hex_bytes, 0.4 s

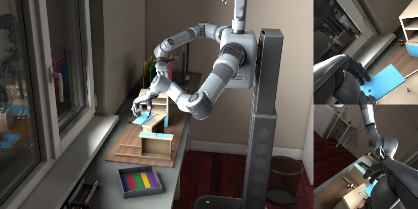R 46 692 1997, 0 97 -26, 0 -26 -97, 72, tips 17 3 124, 28 91 125, 6 91 125, -13 40 66. L -67 786 1814, 0 100 1, 92 1 -40, 32, tips 16 -21 124, 25 -69 125, 6 -71 125, -13 -42 57. Base. Camera 967, 0 37 93, 100 -1 0

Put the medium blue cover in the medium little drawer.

8047FF800800800800420800800800800800800800800800800800800AEA95C8F380580F8EED11800800800800800800800800800800800800800800800
